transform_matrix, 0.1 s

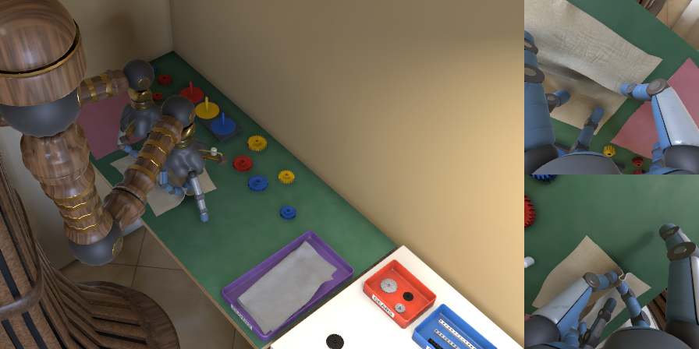R 401 103 815, 1 -1 -100, -100 -8 -1, 0, tips 0 1 176, 115 0 177, 0 21 176, -116 0 177. L 352 291 798, -1 0 -100, -100 -1 1, 52, tips 0 36 179, 146 0 157, 0 -35 178, -146 0 157. Base. Camera 47 -1104 2297, 29 59 -75, 91 -41 3
right matrix: 0.080 -0.997 0.009 0.401 -0.997 -0.080 -0.008 0.103 0.008 -0.009 -1.000 0.815; gripper: 0.000; thumb: 0.000 0.001 0.176; index: 0.115 0.000 0.177; middle: 0.000 0.021 0.176; ring: -0.116 0.000 0.177
left matrix: 0.007 -1.000 -0.007 0.352 -1.000 -0.007 -0.001 0.291 0.001 0.007 -1.000 0.798; gripper: 0.052; thumb: 0.000 0.036 0.179; index: 0.146 0.000 0.157; middle: 0.000 -0.035 0.178; ring: -0.146 0.000 0.157
base: 0.000 0.000 0.000

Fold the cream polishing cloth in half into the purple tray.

right thumb: 0.000 0.008 0.171; index: 0.116 0.000 0.177; middle: 0.000 0.008 0.170
left matrix: 0.008 -1.000 -0.005 0.352 -1.000 -0.008 -0.002 0.291 0.002 0.005 -1.000 0.796; gripper: 0.054; thumb: 0.000 0.035 0.179; index: 0.147 0.000 0.157; middle: 0.001 -0.038 0.181; ring: -0.146 0.000 0.158
